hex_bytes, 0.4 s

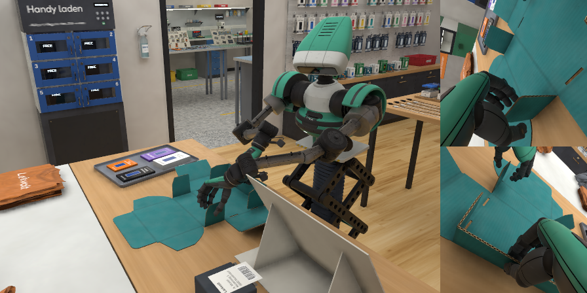R 98 645 1307, 0 100 -3, -85 -2 -52, 0, tips 14 33 124, 20 45 123, 5 46 122, -12 46 120, -27 49 109. L -38 643 1104, -36 90 -22, 53 1 -85, 36, tips 15 -21 124, 21 -72 125, 4 -72 125, -13 -73 122, -28 -75 109. Base. Camera 706, -1 35 94, 100 2 0

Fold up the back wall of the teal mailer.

800800800800800800FFF7E679E84080083581780081280D7FB8168008008008008608147EC7F98087C5BA37FF7BD8008008348007FD83E80380184F7FF80C842800800800800
